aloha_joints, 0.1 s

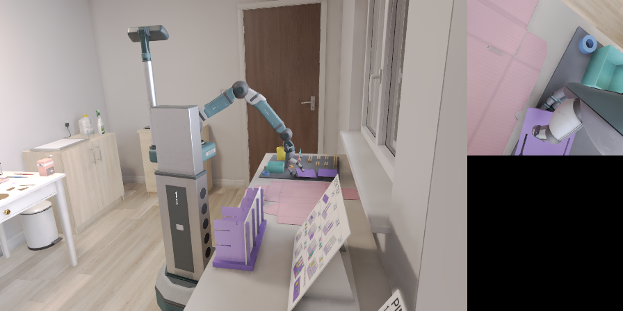R joints 68 49 94 23 -150, 257 -572 43, -2 -76 -65, 17 63 -75, 28, tips 15 25 124, 21 68 125, 4 68 125. Torso joints 649. Base. Camera -1478 -1009 669, 86 42 -28, 43 -90 -5
[1.189, 0.859, 1.634, 0.400, -2.620, 0.29, 0.015, 0.025, 0.124, 0.021, 0.068, 0.125, 0.004, 0.068, 0.125, 0.649, 0.000, 0.000, 0.000]

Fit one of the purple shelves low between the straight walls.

[1.187, 0.834, 1.702, 0.290, -2.617, 0.29, 0.015, 0.025, 0.124, 0.021, 0.068, 0.125, 0.004, 0.068, 0.125, 0.649, 0.000, 0.000, 0.000]
